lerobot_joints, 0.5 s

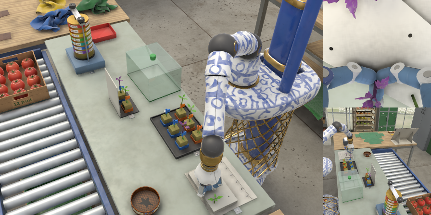R joints -29 56 21 81 -24 48 -37, 466 371 23, 0 0 -100, -9 100 0, 1, tips 0 -10 132, 7 4 133, -7 3 133. Torso joints 545. Base. Camera 910 906 1105, -32 -64 -70, -90 44 0
{"j1.pos": -29.0, "j2.pos": 55.8, "j3.pos": 21.4, "j4.pos": 80.7, "j5.pos": -23.9, "j6.pos": 48.0, "j7.pos": -37.2, "grip.pos": 1, "thumb_x.pos": 0.0, "thumb_y.pos": -10.3, "thumb_z.pos": 132.1, "index_x.pos": 6.6, "index_y.pos": 3.6, "index_z.pos": 133.1, "middle_x.pos": -6.8, "middle_y.pos": 3.0, "middle_z.pos": 133.0, "t1.pos": 544.7, "forward.pos": 0.0, "left.pos": 0.0, "turn_left.pos": 0.0}

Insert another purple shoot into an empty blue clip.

{"j1.pos": -27.3, "j2.pos": 50.0, "j3.pos": 22.3, "j4.pos": 82.3, "j5.pos": -21.7, "j6.pos": 51.8, "j7.pos": -36.4, "grip.pos": 0, "thumb_x.pos": 0.0, "thumb_y.pos": -9.2, "thumb_z.pos": 131.1, "index_x.pos": 2.5, "index_y.pos": 1.4, "index_z.pos": 130.0, "middle_x.pos": -1.8, "middle_y.pos": 2.9, "middle_z.pos": 130.0, "t1.pos": 544.8, "forward.pos": 0.1, "left.pos": 0.0, "turn_left.pos": 0.0}
